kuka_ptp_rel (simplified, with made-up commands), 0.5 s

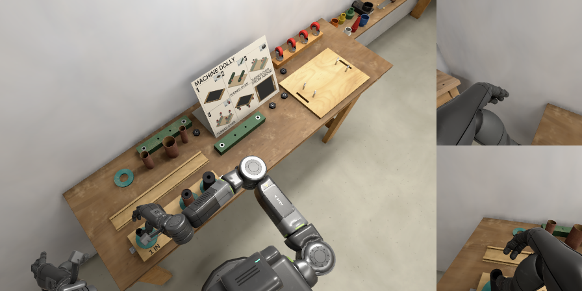R joints 97 4 -83 105 -138 80 -64, 459 186 161, 13 54 -83, 99 -6 11, 37, tips 15 20 125, 24 73 126, 6 72 125, -10 40 58, -22 41 52. L joints 77 71 -24 125 -125 109 -88, 447 395 312, 54 -18 -82, -53 -83 -17, 96, tips 15 12 123, 21 -106 124, 4 -106 125, -13 -107 122, -28 -104 102. Torso joints 231. Base. Camera 99 62 1200, 40 -24 -89, -55 -83 -3

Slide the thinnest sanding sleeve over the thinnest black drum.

R: PTP_REL {A1 0.25, A2 12.28, A3 2.55, A4 1.04, A5 1.24, A6 -0.14, A7 -3.59}
R: GRIP(51.9)
R: SET_thumb({thumb_x -0.1, thumb_y -1.1, thumb_z 0.0})
R: SET_index({index_x 0.0, index_y 2.2, index_z 0.0})
R: SET_middle({middle_x 0.0, middle_y 2.7, middle_z 0.0})
R: SET_ring({ring_x 0.1, ring_y 0.2, ring_z 2.9})
R: SET_little({little_x 0.5, little_y -0.8, little_z 4.8})
L: PTP_REL {A1 -0.21, A2 0.20, A3 0.12, A4 -0.01, A5 0.09, A6 -0.22, A7 0.00}
